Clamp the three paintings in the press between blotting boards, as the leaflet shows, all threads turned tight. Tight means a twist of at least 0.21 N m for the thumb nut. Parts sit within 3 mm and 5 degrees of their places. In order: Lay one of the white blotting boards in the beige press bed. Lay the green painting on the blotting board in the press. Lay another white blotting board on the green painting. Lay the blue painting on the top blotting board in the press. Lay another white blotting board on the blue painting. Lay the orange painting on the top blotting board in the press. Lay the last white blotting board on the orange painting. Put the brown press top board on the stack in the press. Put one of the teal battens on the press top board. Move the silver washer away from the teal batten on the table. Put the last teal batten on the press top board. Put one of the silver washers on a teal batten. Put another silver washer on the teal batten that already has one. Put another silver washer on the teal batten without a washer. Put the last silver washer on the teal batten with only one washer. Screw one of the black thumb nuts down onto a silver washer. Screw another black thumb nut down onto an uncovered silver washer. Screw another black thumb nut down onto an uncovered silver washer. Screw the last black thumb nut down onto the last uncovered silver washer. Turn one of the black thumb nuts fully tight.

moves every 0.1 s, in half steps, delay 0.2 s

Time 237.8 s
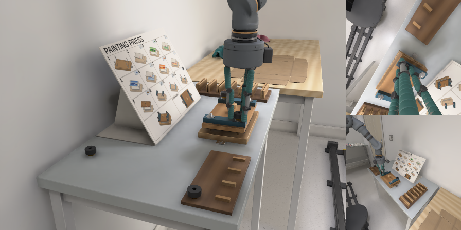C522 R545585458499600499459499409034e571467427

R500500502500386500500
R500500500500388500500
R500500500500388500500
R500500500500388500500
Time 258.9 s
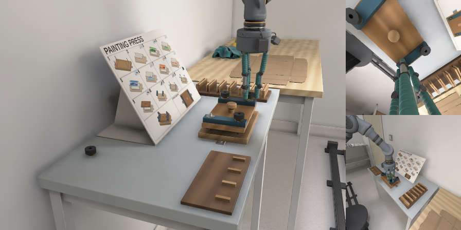C522 R561584498500600499416500554027e588472462

R502502500500620500500
R502502500500618500500
R502502500500618500500
R502502500500620500500
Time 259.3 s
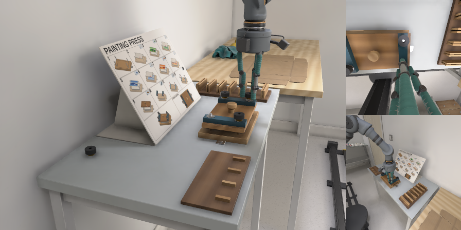C522 R561584498500600499487501599026e586472461

R502502500500620500500
R502502500500618500500
R502502498500618500500
R502502498500618500500
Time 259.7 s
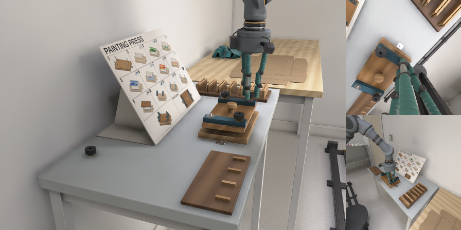C522 R561584498499600499568501573026e585472459

R502502498500618500500
R502502498500618500500
R502502498500620500500
R502502498500620500500
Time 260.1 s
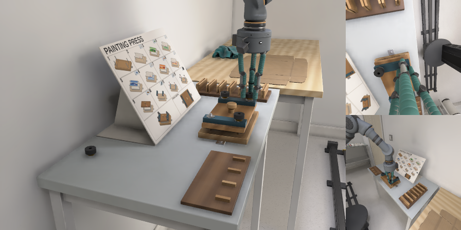C522 R561584498499600499600501494026e583473458

R502502498500618500500
R502502498500618500500
R500502498500618500500
R500502498500618500500
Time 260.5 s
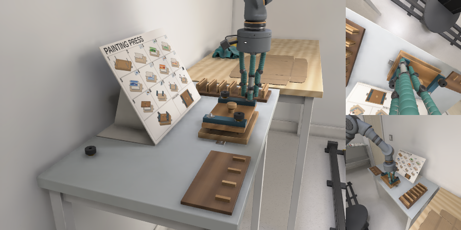C522 R561584498499600500568500427026e582474456

R500502498500618500500
R500502498500618500500
R500502498500618500500
R500502498500620500500
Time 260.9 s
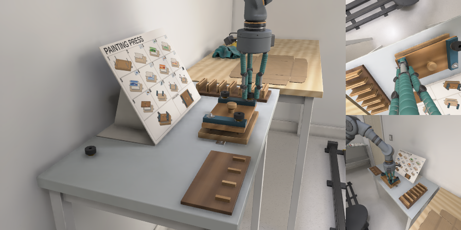C522 R561584498499600500477499403026e581476454

R500502498500620500500
R500502498500610500500
R500502500500570500500
hold
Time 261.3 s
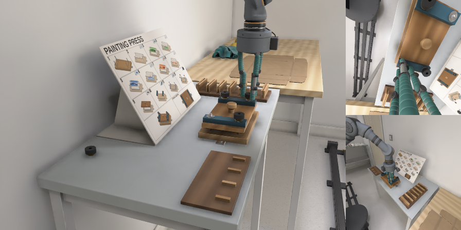C522 R561584498499600500411499454026e580478452

hold
R500502500500500500500
hold
R500502500500492500510
R500502500500450500507
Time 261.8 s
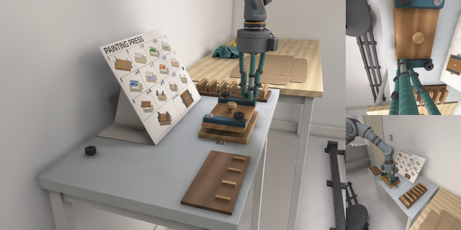C522 R561584498499600499406499465026e580478452

R500502500500404500500
R500500502500384500500
R500498500500382500500
R500498500500380500500
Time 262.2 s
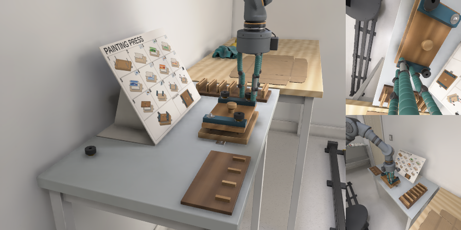C522 R561584498500600499440499420034e581477453

R500500500500380500500
R500500500500380500500
R500500500500380500500
R500500500500382500500
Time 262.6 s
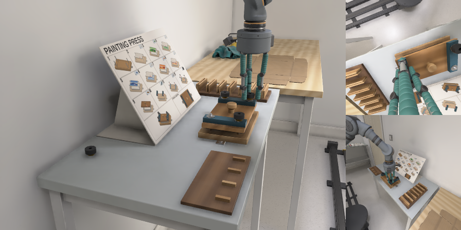C522 R561584498500600500524500403034e581475455

R500500500498382500500
R500500500498382500500
R500500502500380500500
R500500500500380500500
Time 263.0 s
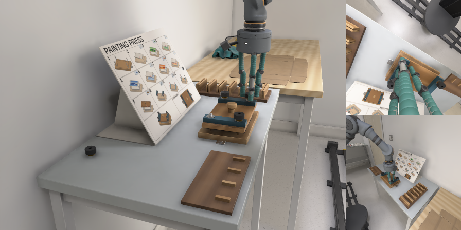C522 R561584498500600500590500457034e582474457

R500500498498382500500
R500500500498382500500
R500500500500380500500
R500500500500380500500
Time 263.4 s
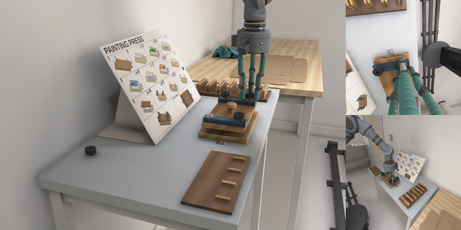C522 R561584498500600500591500542034e584473458

R500500500500382500500
R500500500498382500500
R500500500498380500500
R500500500500380500500
